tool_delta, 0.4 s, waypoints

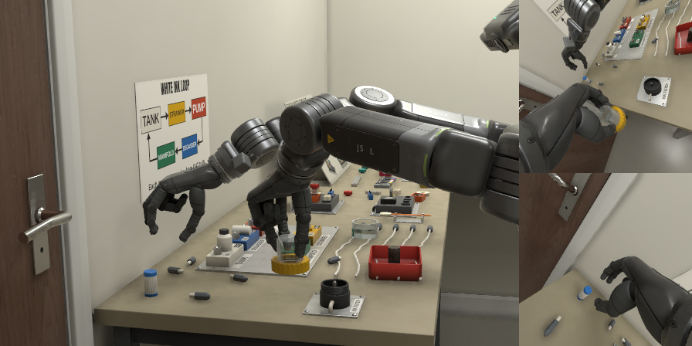R -171 325 1298, -31 95 -1, -95 -31 -4, 40, tips 15 19 124, 24 74 125, 6 74 125, -10 40 66, -22 39 59. L 39 297 1080, 6 100 4, 53 0 -85, 31, tips 15 -23 124, 24 -68 125, 6 -69 125, -10 -43 56, -22 -42 51. Base. Camera 445, 0 17 99, 100 2 0

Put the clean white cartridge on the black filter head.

R506514535497503494499t499500500i500499500m500500500r500500500l500500500 L500500500500500500485t502472491i498515495m500514495r500501500l501501501 B500500500
